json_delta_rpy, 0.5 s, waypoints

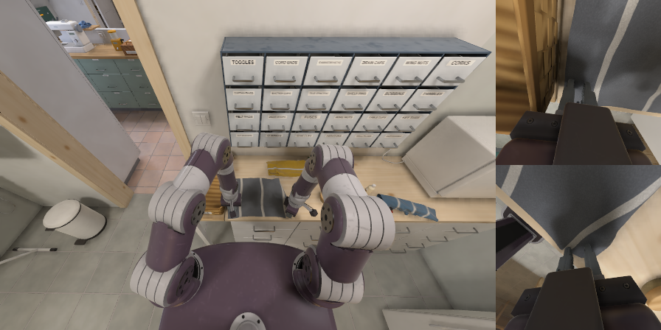R 352 -216 14, -1 0 -100, 87 -49 -1, 24. L 377 80 14, 0 0 -100, -1 -100 0, 18. Base. Head 0 52. Camera 16 0 831, 62 0 -78, 0 -100 0

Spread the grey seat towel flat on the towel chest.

{"right": {"position": {"x": -0.1, "y": 0.8, "z": -3.8}, "rotation": {"roll": -0.5, "pitch": 0.1, "yaw": -0.1}, "grip": 0.34}, "left": {"position": {"x": 0.3, "y": -0.2, "z": -1.7}}, "base": {"forward": 0.0, "left": 0.1, "turn_left": 0.0}}
